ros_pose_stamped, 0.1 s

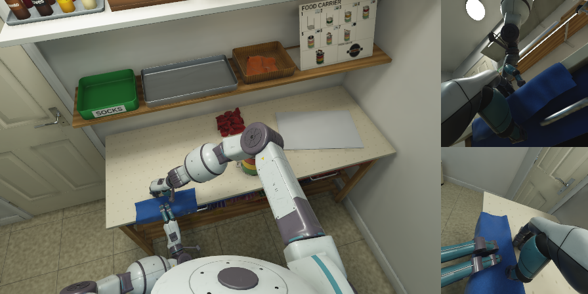R 675 183 820, 0 0 -100, 53 85 0, 52, tips 21 22 153, 29 95 154, 6 94 155. L 594 180 771, 91 15 -37, -37 -7 -93, 92, tips 21 -2 154, 30 -114 155, 6 -114 154. Base. Camera 49 21 2036, 56 -14 -81, -27 -96 -2
right_pose: {position: {x: 0.6748, y: 0.1829, z: 0.8203}, orientation: {x: -0.278, y: -0.961, z: 0.001, w: 0.002}}
right_gripper: {position: 0.0523}
right_thumb: {thumb_x: 0.0213, thumb_y: 0.0219, thumb_z: 0.1530}
right_index: {index_x: 0.0295, index_y: 0.0948, index_z: 0.1545}
right_middle: {middle_x: 0.0058, middle_y: 0.0942, middle_z: 0.1545}
left_pose: {position: {x: 0.5939, y: 0.1805, z: 0.7713}, orientation: {x: -0.633, y: 0.535, z: -0.363, w: 0.425}}
left_gripper: {position: 0.0916}
left_thumb: {thumb_x: 0.0212, thumb_y: -0.0018, thumb_z: 0.1536}
left_index: {index_x: 0.0299, index_y: -0.1139, index_z: 0.1548}
left_middle: {middle_x: 0.0055, middle_y: -0.1137, middle_z: 0.1544}
base: {forward: 0.0000, left: 0.0000, turn_left: 0.000}

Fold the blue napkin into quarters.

right_pose: {position: {x: 0.6742, y: 0.1827, z: 0.8189}, orientation: {x: -0.278, y: -0.961, z: 0.002, w: 0.002}}
right_gripper: {position: 0.0449}
right_thumb: {thumb_x: 0.0213, thumb_y: 0.0289, thumb_z: 0.1520}
right_index: {index_x: 0.0295, index_y: 0.0908, index_z: 0.1535}
right_middle: {middle_x: 0.0058, middle_y: 0.0922, middle_z: 0.1535}
left_pose: {position: {x: 0.5942, y: 0.1805, z: 0.7715}, orientation: {x: -0.633, y: 0.535, z: -0.363, w: 0.425}}
left_gripper: {position: 0.0920}
left_thumb: {thumb_x: 0.0212, thumb_y: -0.0016, thumb_z: 0.1535}
left_index: {index_x: 0.0298, index_y: -0.1141, index_z: 0.1548}
left_middle: {middle_x: 0.0056, middle_y: -0.1139, middle_z: 0.1544}
base: {forward: 0.0000, left: 0.0001, turn_left: 0.000}
